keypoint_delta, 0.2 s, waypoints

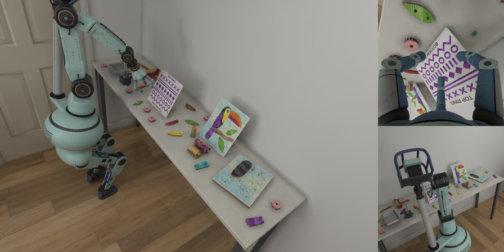R -157 841 1373, 43 89 17, 60 -42 68, 70, tips 0 -43 145, 37 22 145, -37 21 145. Base. Camera 981, 9 63 77, 99 -15 0

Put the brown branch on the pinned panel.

R500501499498501497503497503t500500500i500500501m500500500 B509583514
